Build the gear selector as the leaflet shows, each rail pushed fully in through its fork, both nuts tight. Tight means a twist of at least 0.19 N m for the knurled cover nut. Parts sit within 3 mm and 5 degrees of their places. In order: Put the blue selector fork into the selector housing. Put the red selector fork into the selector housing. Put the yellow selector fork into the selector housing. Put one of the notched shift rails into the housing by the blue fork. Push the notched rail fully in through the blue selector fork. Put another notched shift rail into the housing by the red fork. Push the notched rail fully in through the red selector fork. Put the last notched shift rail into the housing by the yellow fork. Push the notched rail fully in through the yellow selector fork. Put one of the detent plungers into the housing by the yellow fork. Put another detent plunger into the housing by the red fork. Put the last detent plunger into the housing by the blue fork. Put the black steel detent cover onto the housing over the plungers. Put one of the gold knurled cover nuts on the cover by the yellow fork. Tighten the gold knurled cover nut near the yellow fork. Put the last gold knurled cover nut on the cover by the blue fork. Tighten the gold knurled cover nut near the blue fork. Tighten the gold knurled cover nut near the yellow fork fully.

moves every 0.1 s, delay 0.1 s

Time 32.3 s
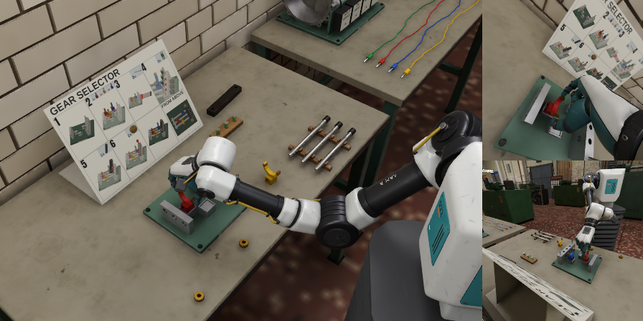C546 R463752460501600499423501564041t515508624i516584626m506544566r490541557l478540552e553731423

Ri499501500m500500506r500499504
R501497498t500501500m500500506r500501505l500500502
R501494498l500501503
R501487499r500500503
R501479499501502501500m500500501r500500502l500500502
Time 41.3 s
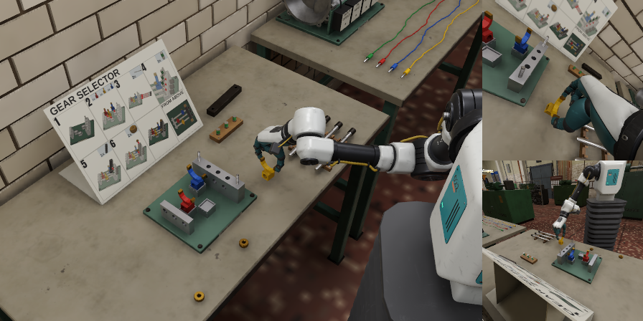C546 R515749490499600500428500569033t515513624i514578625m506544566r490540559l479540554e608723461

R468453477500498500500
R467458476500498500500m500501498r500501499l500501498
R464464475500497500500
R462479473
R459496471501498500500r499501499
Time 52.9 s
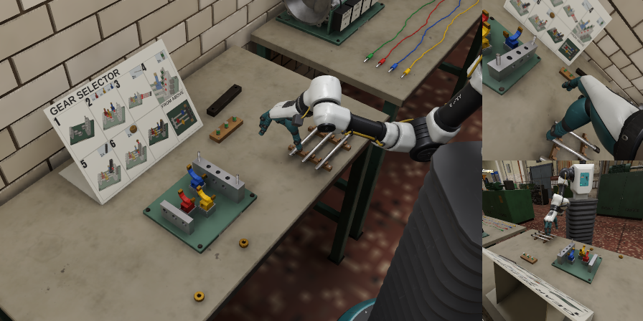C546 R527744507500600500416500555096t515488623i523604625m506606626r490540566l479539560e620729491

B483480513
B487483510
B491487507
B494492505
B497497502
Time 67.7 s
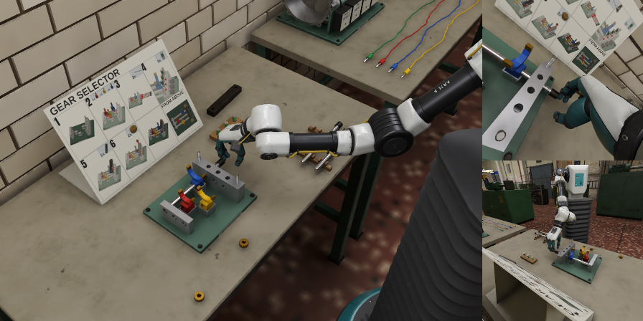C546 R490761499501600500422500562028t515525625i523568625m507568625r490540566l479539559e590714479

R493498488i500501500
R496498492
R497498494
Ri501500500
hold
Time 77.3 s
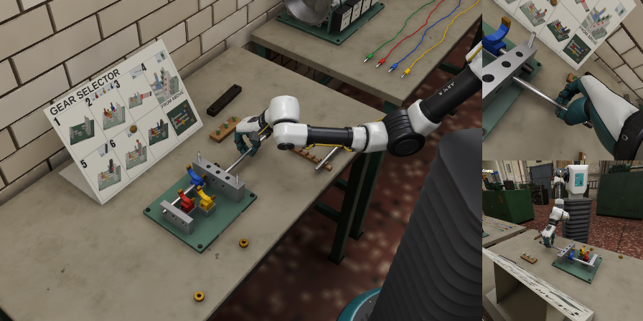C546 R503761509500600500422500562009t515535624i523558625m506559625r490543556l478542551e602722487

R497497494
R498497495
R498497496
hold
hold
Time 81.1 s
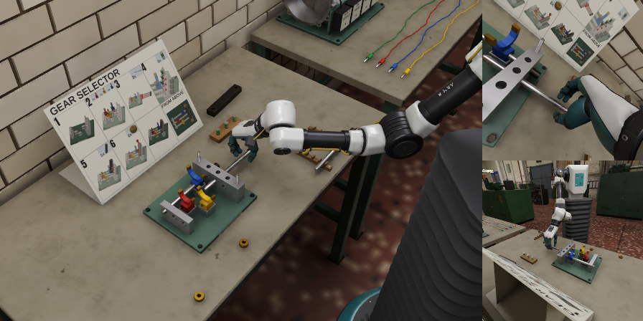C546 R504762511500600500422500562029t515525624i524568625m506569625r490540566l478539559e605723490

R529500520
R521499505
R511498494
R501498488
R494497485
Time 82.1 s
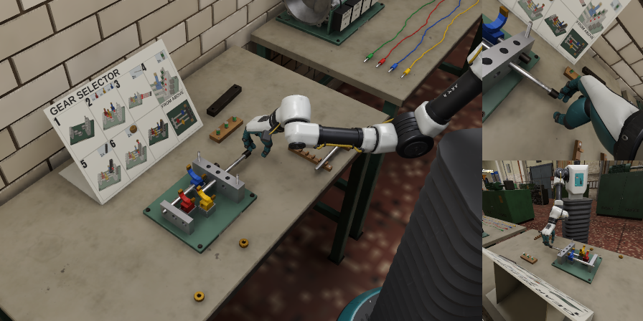C546 R509761509500600500422500562029t515525624i524569625m506569625r490540566l478539559e607725487

R485498480i500499501
R485498480
R485498479
R485498479
R486498480
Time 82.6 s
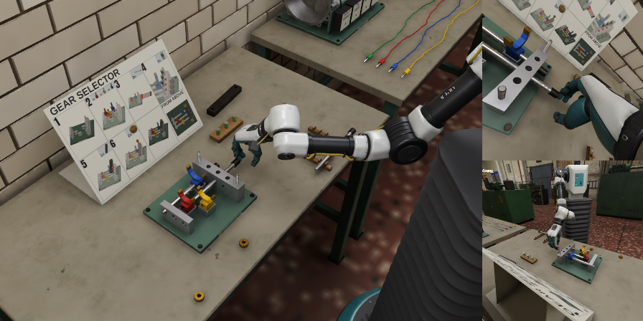C546 R501761499500600500422500562028t515525624i524568626m506569625r490540566l478539559e599721478

R487498482
R490498485i501501499
R492498489
R495498492
R497498495
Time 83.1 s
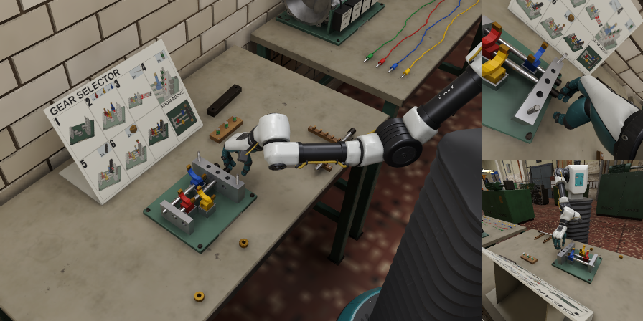C546 R495761491500600500422500562028t515525624i524568625m506569625r490540566l478539559e595717474

hold
R500498498
hold
hold
R502497500t500503500i500500501m500499500
R504495502t501508499i499498500m500497499r500500498l501500499
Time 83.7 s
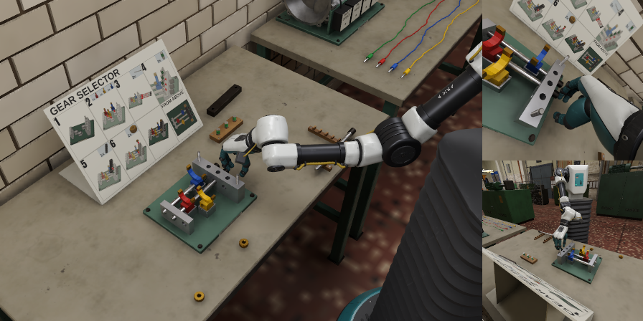C546 R495761491500600500422500562028t515525624i524568625m506569625r490540566l478539559e594717473

R510490506t501513497i499495499m500494498r500500497l501500497
R516487510t500498500i500499500m500500501r500500501l501500500
R527488514m500502501
R537491516r500500502l500500502
R545496517i500501500
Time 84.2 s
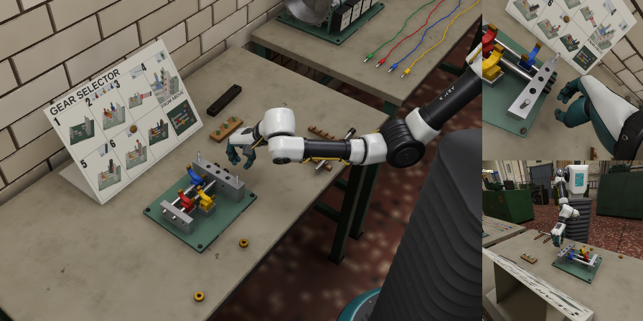C546 R502757495500600500422500562024t515528624i524566625m506567625r490540566l479539559e603723478

R550498518
R551500518
R552501518
R551501518
R552500518
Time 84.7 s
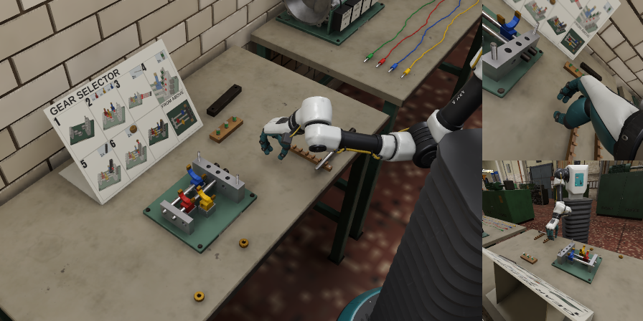C546 R528757505500600500422500562026t515526624i524567625m506567625r490540566l479539559e627731489

R551500518
R551501518
R551501518
R551501518
R548500517
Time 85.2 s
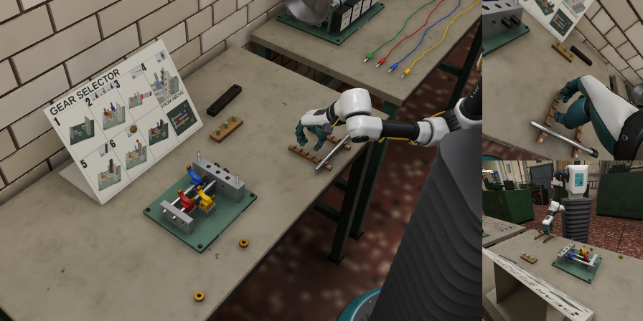C546 R554758516500600500422500562026t515526624i524567625m506567625r490540566l479539559e654728508

R543500515
R532500511
R520500506
R509500502
hold
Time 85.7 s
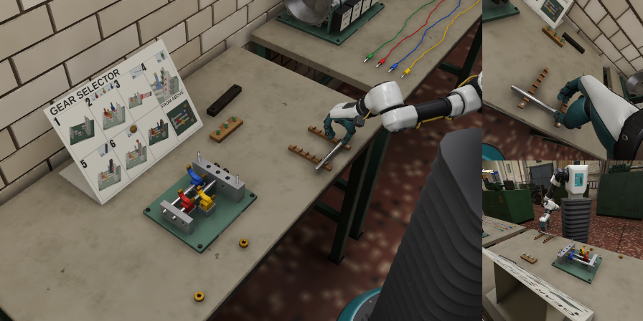C546 R571758522500600500422500562026t515526624i524567625m506567625r490540566l479539559e669716525

hold
hold
hold
hold
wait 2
R498500499
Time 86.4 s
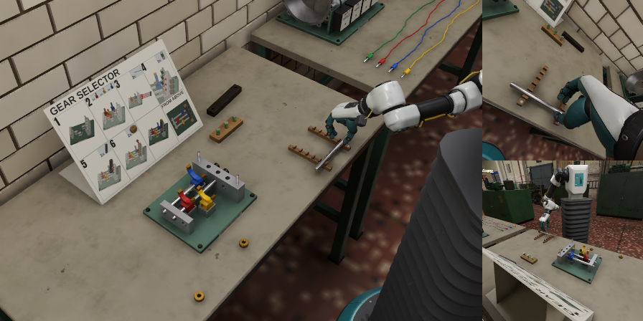C546 R571758522500600500422500562026t515526624i524567625m506567625r490540566l479539559e669715526

hold
hold
hold
R499502498
R499506497
R500512497
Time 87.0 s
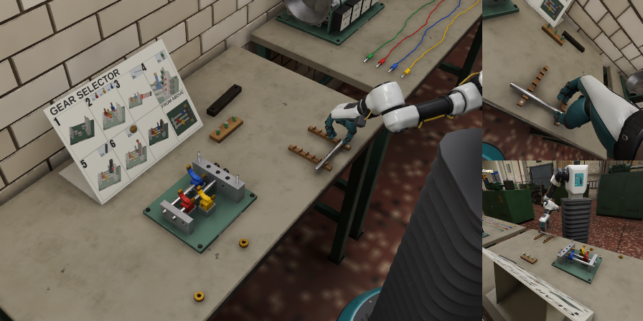C546 R571760522500600500422500562026t515526624i524567625m506567625r490540566l479539559e669717524

R501516497
R501518498
R500516499
R499511499
R499505499
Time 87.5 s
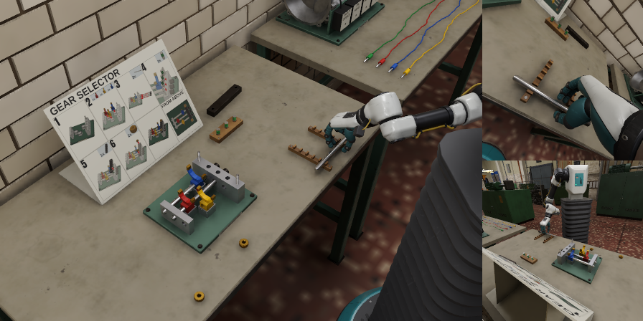C546 R571768522500600500422500562026t515526624i524567625m506567625r490540566l479539559e671720518

hold
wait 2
Rt500504500i500495500m500495500
hold
Rt500504500i500495500m500495500
Rt500504500i500499500m500499500
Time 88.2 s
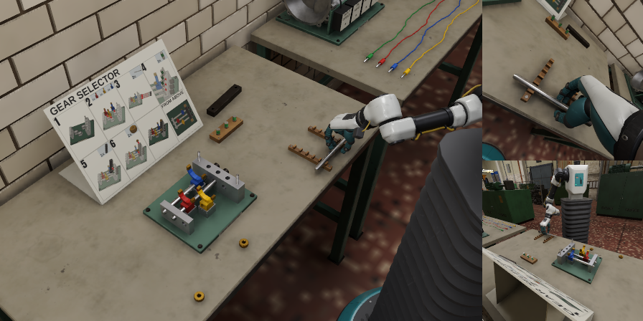C546 R572769522500600500422500562019t515529624i524563626m506564625r490540566l479539559e671720518

Ri500501500m500501500
Rt500503501i500501500m500501500
Rt500503501
Rt500504500
Rt500506500
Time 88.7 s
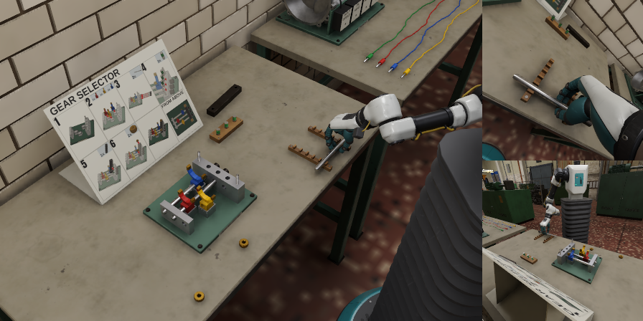C546 R572769522500600500422500562015t515534625i524564626m506564626r490540566l479539559e671720518

Rt500506500
Rt500505500
Rt500504498i500496499m500497499
Rt501509496i499493498m500494498r500501498l500500498
Rt501514494i499491497m499492497r500500497
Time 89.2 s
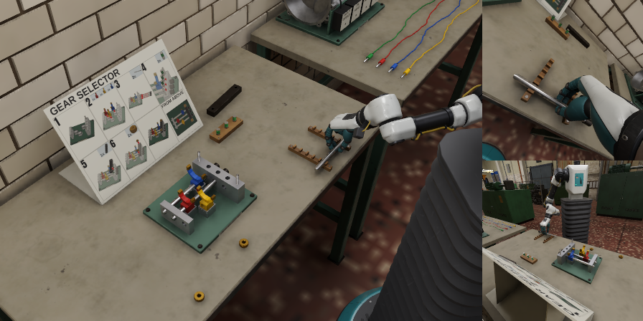C546 R572769522500600500422500562011t515538625i524564626m507564626r490540566l479539559e671720518

R499497499l501500497
R499494498r500500497
R496490497i499493498r500500497l501501497
R490485496r500500497
R478483494
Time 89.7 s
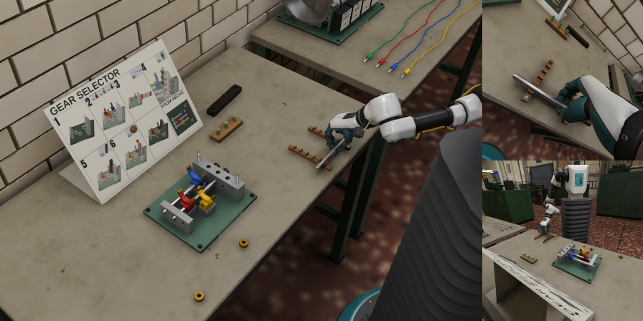C546 R571767521500600500422500562009t515539624i524563625m506563625r491540561l479540555e669720518

R464483491r500500497l500500498
R453486488
R447487486
R445488485r499501498l500501498
R445488485
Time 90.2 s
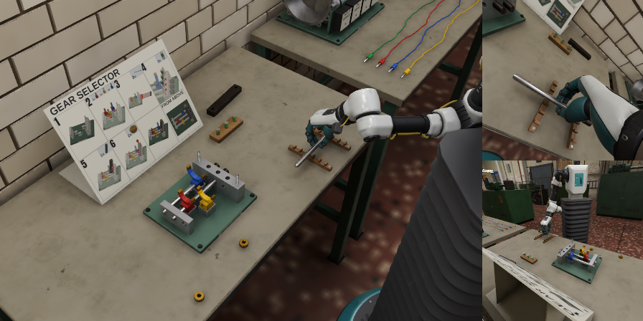C546 R550760516500600500422500562009t515539624i524563625m506563625r491540558l479540553e645730504

R446488486
R446487486r500502499l500501499
R448490486
R451494487
R460502489
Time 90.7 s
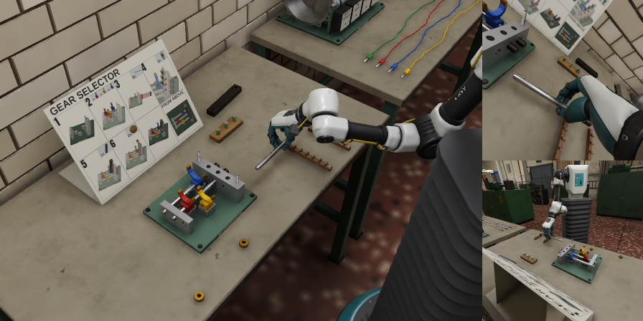C546 R523756509501600500422501562009t515539624i524563625m506563625r490542556l478542551e617729490

R471510492
R484513495
R493510497
R498505499
hold
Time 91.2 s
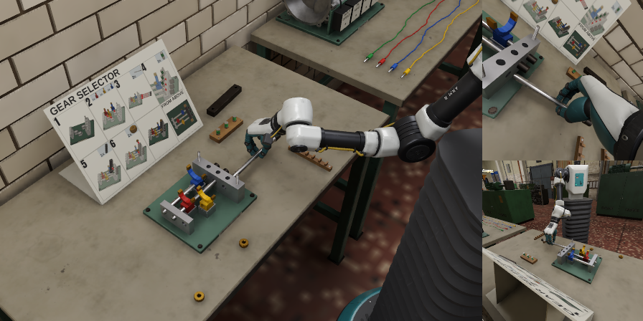C546 R511761506501600500422501562009t515539624i524563625m506563625r490542556l478542551e610726486

hold
hold
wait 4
R503497499
R503496499
hold
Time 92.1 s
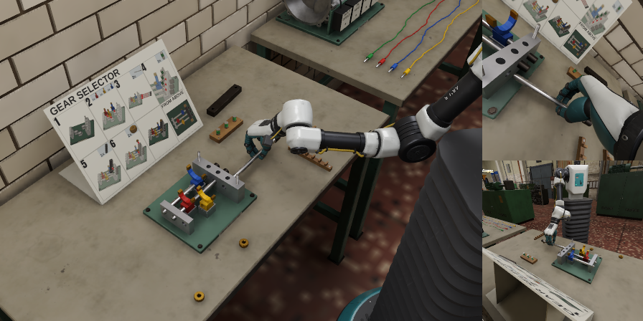C546 R512762506500600500422500562009t515539624i524563625m506563625r490542556l478542551e610726486

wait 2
R501497498
R501497497
R500497496
R499497494501500500500
R498497493
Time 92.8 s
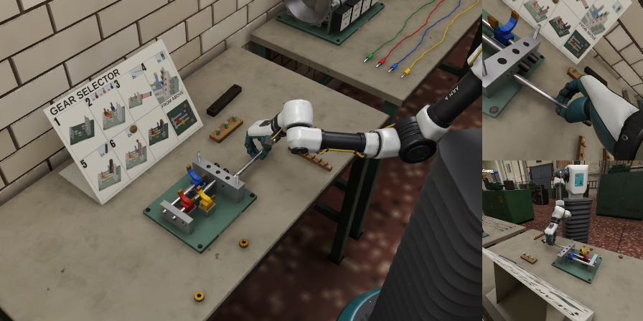C546 R511761506500600500422500562009t515539624i524563625m506563625r490542556l478542551e610726485

R497498492
R496498493
R496497493
R497496495
R499497496
